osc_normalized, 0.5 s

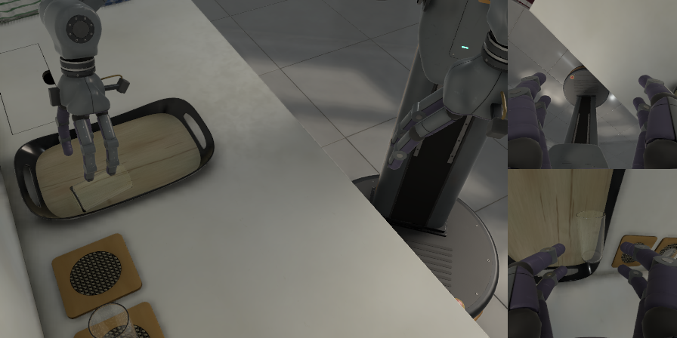R 439 -721 114, 31 3 -95, 56 80 21, 92, tips 22 -55 176, 22 57 176, -22 57 176, -22 -57 176. L 448 -65 313, 0 0 -100, 0 -100 0, 151, tips 22 88 176, 22 -88 176, -22 -88 176, -22 88 176. Camera 992 -209 828, -64 -19 -74, -29 96 0

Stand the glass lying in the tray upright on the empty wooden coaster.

[0.039, 0.055, -0.332, -0.006, 0.006, -0.014, 0.09, 0.000, 0.019, -0.003, 0.000, -0.040, -0.003, 0.000, -0.040, -0.003, 0.000, 0.038, -0.003, 0.000, 0.000, 0.000, 0.000, 0.000, 0.000, -1.00, 0.000, 0.000, 0.000, 0.000, 0.000, 0.000, 0.000, 0.000, 0.000, 0.000, 0.000, 0.000]
